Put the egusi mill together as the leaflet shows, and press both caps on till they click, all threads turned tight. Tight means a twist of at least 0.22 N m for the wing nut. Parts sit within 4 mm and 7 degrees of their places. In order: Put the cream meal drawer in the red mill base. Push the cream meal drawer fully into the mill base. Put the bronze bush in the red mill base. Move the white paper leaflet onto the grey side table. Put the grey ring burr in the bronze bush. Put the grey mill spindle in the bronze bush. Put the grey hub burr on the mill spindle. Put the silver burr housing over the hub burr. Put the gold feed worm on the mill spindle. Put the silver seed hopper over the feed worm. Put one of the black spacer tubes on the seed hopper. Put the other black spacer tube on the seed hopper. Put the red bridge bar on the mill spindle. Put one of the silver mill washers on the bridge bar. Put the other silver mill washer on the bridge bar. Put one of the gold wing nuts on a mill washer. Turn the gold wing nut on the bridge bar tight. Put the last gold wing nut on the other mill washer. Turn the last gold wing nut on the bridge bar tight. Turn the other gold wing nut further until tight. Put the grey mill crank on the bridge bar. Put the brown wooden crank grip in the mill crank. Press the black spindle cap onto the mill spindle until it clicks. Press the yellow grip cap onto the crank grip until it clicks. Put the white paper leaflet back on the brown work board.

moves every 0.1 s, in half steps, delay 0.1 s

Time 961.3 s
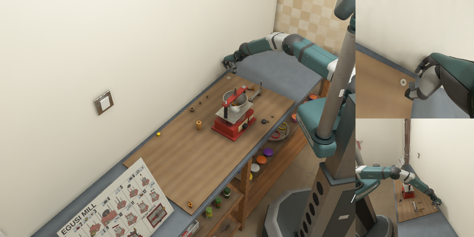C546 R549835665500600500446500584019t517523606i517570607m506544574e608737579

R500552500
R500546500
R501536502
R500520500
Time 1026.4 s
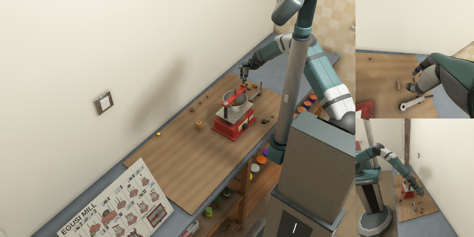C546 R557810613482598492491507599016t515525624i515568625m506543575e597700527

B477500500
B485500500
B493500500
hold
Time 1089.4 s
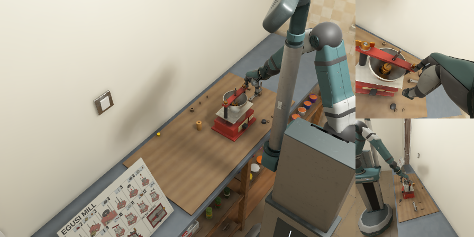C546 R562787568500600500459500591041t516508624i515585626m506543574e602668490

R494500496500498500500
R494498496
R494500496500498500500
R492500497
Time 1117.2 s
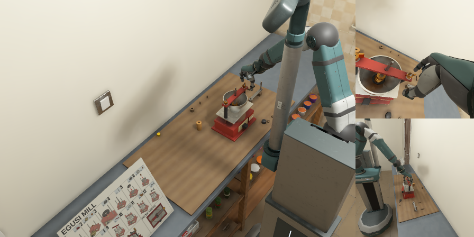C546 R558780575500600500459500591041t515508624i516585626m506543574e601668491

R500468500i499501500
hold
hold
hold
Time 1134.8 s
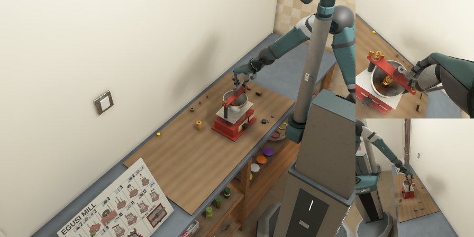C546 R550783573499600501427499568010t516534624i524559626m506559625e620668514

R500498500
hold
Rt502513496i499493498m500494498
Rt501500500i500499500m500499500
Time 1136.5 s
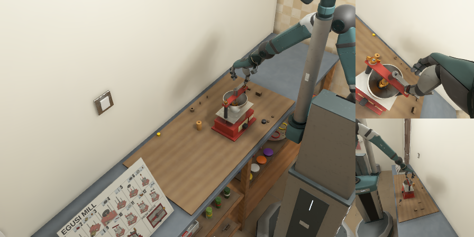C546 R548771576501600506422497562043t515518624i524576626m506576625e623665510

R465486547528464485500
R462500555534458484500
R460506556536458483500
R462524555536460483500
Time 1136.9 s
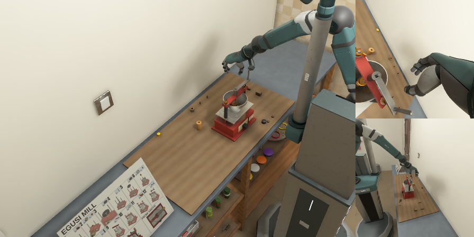C546 R540770589508594533406497533044t515517624i524576626m506576625e618669516

R465548552534462484500
R474572539525474488500
R486582522514484493500
R495570509
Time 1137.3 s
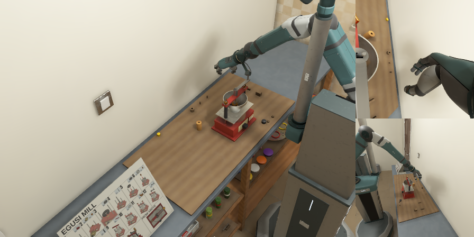C546 R535783597509587548401501517044t515517624i524576626m506576625e609678524

R498548501502498499500
R499524498
hold
hold
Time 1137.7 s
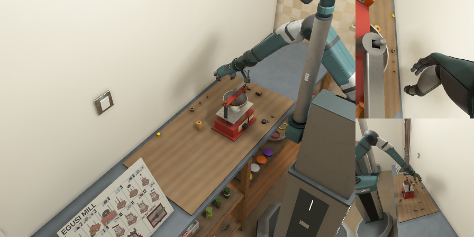C546 R535790597509587549401501516044t515517624i524576626m506576625e606681526

hold
hold
B494500500
R502500499 B483500500
B469500500
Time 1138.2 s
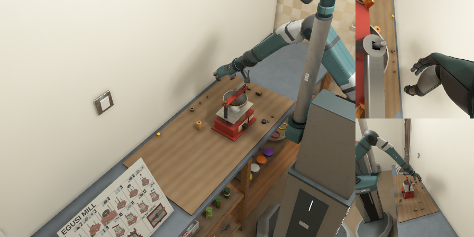C546 R533790596509587549401501516044t515517624i524576626m506576625e604681524

B458500500
B449500500
B442500500
B437500500
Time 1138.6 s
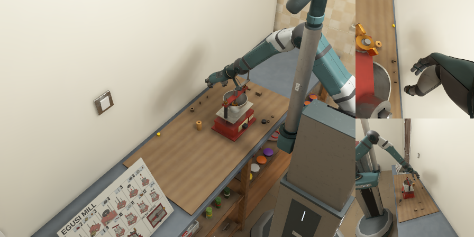C546 R519790580509587549401501516044t515517624i524576626m506576625e590681509

B434500500
B434500500
B437500500
B442500500
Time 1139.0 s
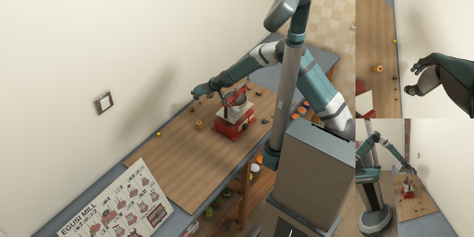C546 R500789560509587549401501516044t515517624i524576626m506576625e571681489

B450500500
B461500500
B472500500
B484500500
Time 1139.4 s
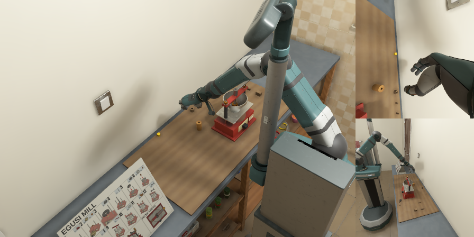C546 R487789546509587549401501516044t515517624i524576626m506576625e559681476

R501500502
hold
hold
hold
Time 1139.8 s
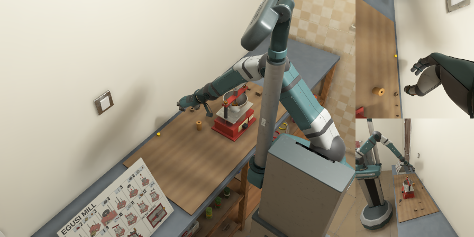C546 R487790546509587549401501516044t515517624i524576626m506576625e558681475

hold
E495501
E475502
E444503
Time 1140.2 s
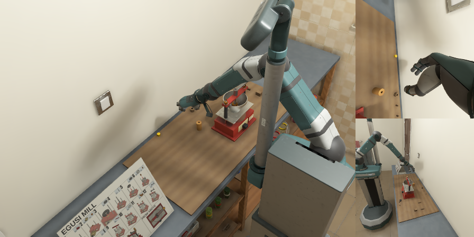C546 R487790546509587549401501516044t515517624i524576626m506576625e558681475

E409505
E380507
E361508
E355509
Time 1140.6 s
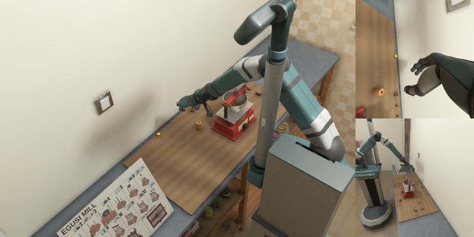C546 R487790546509587549401501516044t515517624i524576626m506576625e558681475

E361508
E380507
E411505
E447503
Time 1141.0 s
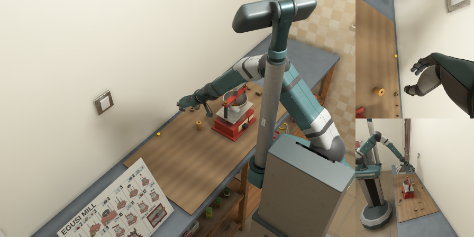C546 R487790546509587549401501516044t515517624i524576626m506576625e558681475

hold
hold
hold
hold
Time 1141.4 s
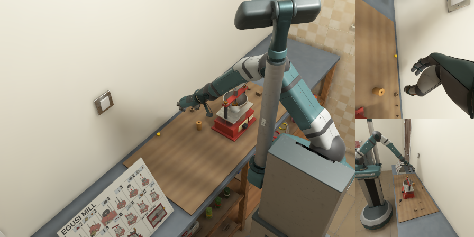C546 R487790546509587549401501516044t515517624i524576626m506576625e558681475

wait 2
R506522506500502500500
R513550515500504500500
R519578521500506500500
R523594525500506502500
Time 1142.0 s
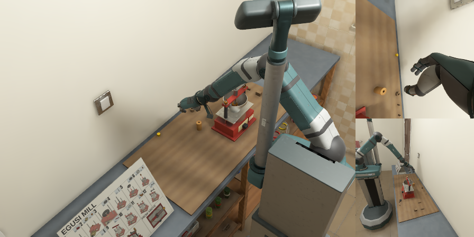C546 R489796548510587549402501518044t515517624i524576626m506576625e556686480

R525598527502506502500
R525590525502506500500
R519568519500504500500
R513548513500504500500
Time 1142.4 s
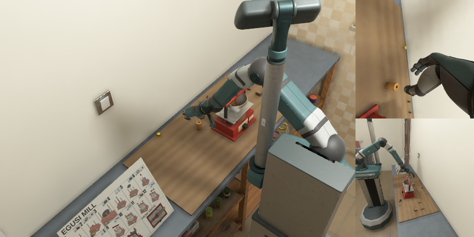C546 R494816553511587549403500522044t515517624i524576626m506576625e552698488

R506524506
hold
hold
hold
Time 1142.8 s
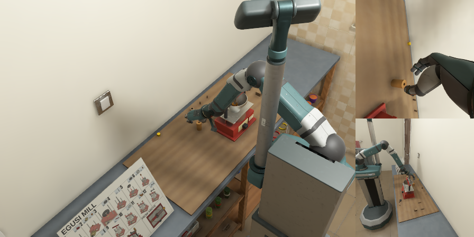C546 R495821555512587548403500523044t515517624i524576626m506576625e551700489

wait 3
R504518510500502500500
R505536520
R507546526500504500500
R507546526500504500500
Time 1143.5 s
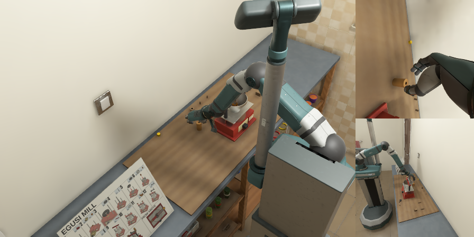C546 R496827558513587548403500525044t515517624i524576626m506576625e550706492

R505540522
R503532516500502500500
R504516510
R502506502
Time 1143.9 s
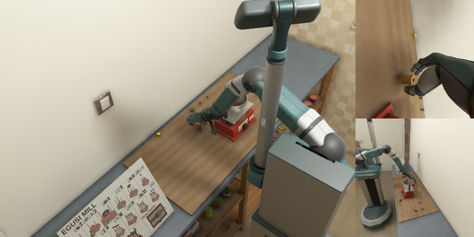C546 R496834562514587548404501527044t515517624i524576626m506576625e550712495

hold
hold
Rt500506500i499494500m500495500
hold
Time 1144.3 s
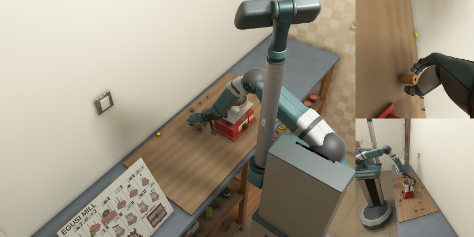C546 R496834562514587548404501527042t515518624i524575626m506575625e550712495

Ri500494500m500495500
Rt500504500i500494500m500495500
Rt500504500i500494500m500495500
Ri500494500m500495500
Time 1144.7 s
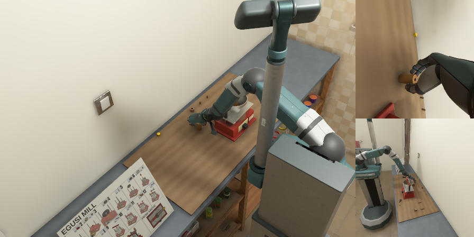C546 R496834562514587548404501527028t515524624i524567626m506568625e550712495

Rt500504500i500494500m500495500
Rt500504500i500494500m500495500
Rt500499500i500499499m500495500
Rt500501500i500498499m500499500
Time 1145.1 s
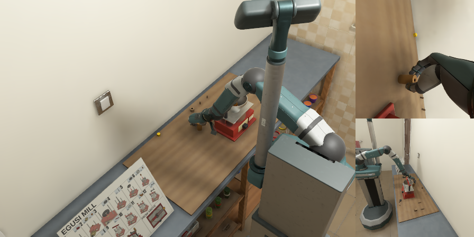C546 R496834562514587548404500527023t515525625i524562626m506563626e550712495

R502500500t501509498i499494498m500498499
Rt502517496i499491498m500496498
hold
Rm500495498
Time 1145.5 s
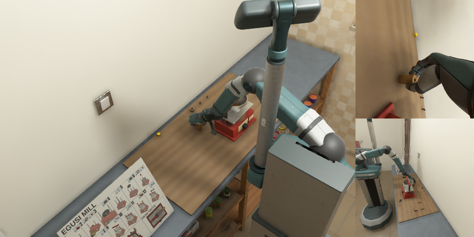C546 R497834562514587548404500527020t515527624i525562626m506563625e550712495

hold
hold
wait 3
R502500502
hold
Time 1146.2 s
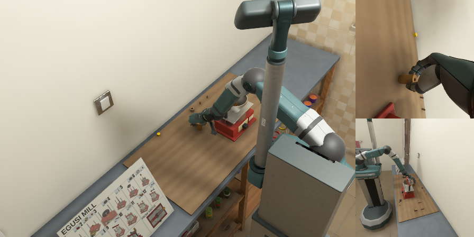C546 R497834562514587548404501527020t515527624i525562626m507563625e550712495

hold
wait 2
Rt503513497
hold
hold
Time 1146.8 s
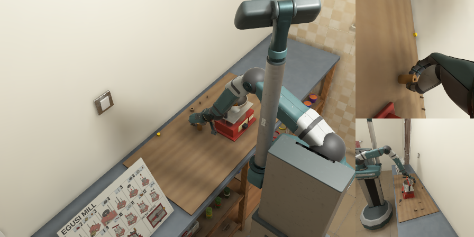C546 R497834562514587548404501527020t515527624i525562626m507562625e550712495

hold
hold
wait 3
R500472500
R502442500
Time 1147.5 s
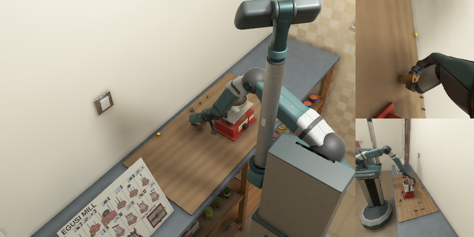C546 R497832562514587548404501527020t516527624i525562626m507562625e550711495

R504408500
R508386502500502502500
R519374513500504502500
R537374524500508500500
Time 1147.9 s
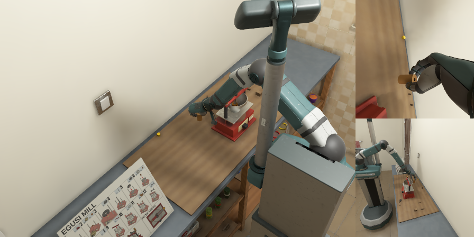C546 R498809563514587548404499529020t516527624i525562626m507562625e556695489

R559384537498512500500
R576400547498518500500
R590414556498520500500
R597420562498522500500
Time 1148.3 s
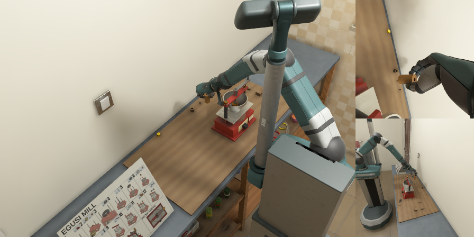C546 R513787572519587545408500539020t516527624i525562626m507562625e568682485

R599424562498522500500
R601426564498522500500
R601426564498522500500
R601426564498522500500
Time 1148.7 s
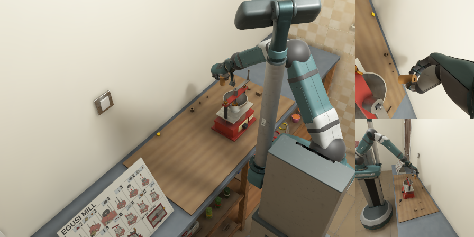C546 R534772585525588540415500553020t516527624i525562626m507562625e579677484

R601426562498522502500
R598428554500520502500
R587438526500516500500
R572452491500512500500
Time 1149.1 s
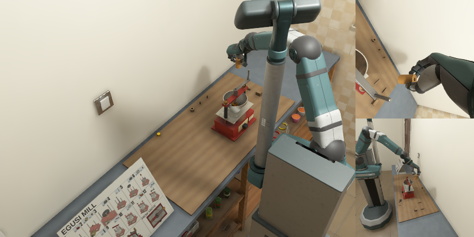C546 R553757595530589535424500565020t516527624i525562626m507562625e586674483

R552470458
R533488441
R518508455
R509522478
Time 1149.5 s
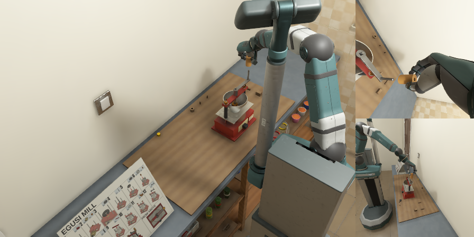C546 R561754584531588535426499567020t516527624i525562626m507562625e590667474

R502522496
R500510500
hold
hold
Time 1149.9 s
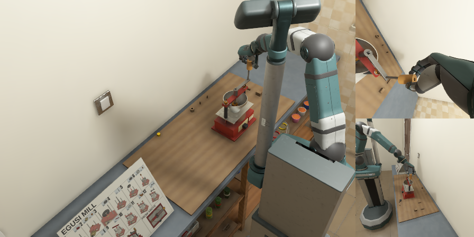C546 R561757584531589535426500567020t516527624i525562626m507562625e590668474

hold
hold
hold
hold
R500500500498502502500
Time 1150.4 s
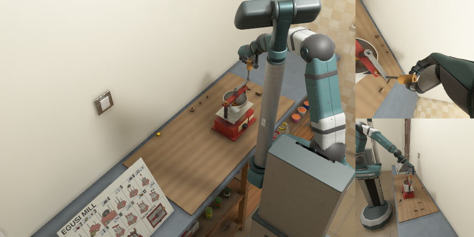C546 R561756584531589535426500567020t516527624i525562626m507562625e590668474

hold
R500500502498504502500
R500500502498504504500
R500500502498504504500
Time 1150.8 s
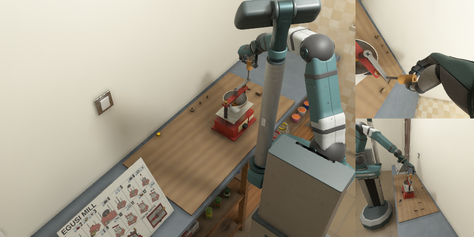C546 R561757585530590532428500569020t516527624i525562626m507562625e590668475

R500500500498504502500
R502500500498504502500
R500500502498504502500
R500502502498504502500
